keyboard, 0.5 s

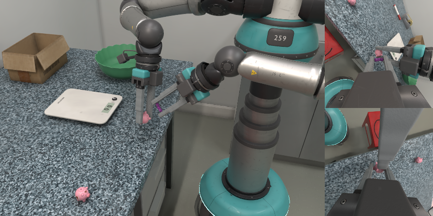R -50 499 694, -8 96 -28, -56 -27 -78, 33. L -6 453 675, -69 69 23, -49 -67 56, 27. Camera 1350, 0 56 83, 100 0 0

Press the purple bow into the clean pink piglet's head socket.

R> x33 L> a18 f19 w6 i5 q4 l1 x27
